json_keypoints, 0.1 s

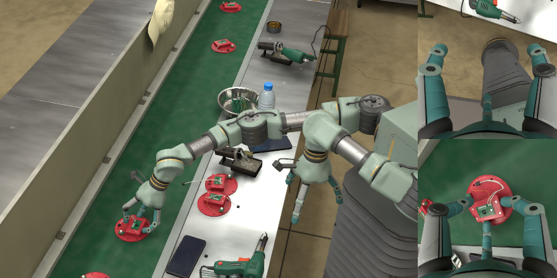R 748 -428 31, 46 -8 -88, -87 16 -47, 57, tips 0 -36 146, 31 18 146, -33 18 146. L 427 -37 309, 0 0 -100, 0 -100 0, 142, tips 0 82 147, 71 -41 147, -71 -41 147. Camera 1230 785 1402, -40 -67 -63, -86 50 2
{"right": {"points": [693.0, -418.4, 136.8, 781.5, -434.5, 48.7, 715.0, -422.0, 12.9], "thumb": [0.0, -35.6, 146.2], "index": [30.7, 17.6, 145.8], "middle": [-33.3, 18.0, 145.8]}, "left": {"points": [427.3, -37.3, 429.1, 427.2, -118.1, 309.0, 426.9, 44.0, 309.3], "thumb": [0.0, 82.0, 146.6], "index": [71.1, -41.0, 146.5], "middle": [-71.1, -41.0, 146.5]}}

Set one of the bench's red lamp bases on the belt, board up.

{"right": {"points": [697.9, -414.8, 134.8, 789.5, -431.4, 49.9, 724.0, -419.0, 11.6], "thumb": [0.0, -34.9, 146.3], "index": [31.1, 16.9, 145.6], "middle": [-33.8, 17.8, 146.1]}, "left": {"points": [426.8, -37.2, 429.2, 426.8, -118.1, 309.2, 426.6, 44.0, 309.3]}}
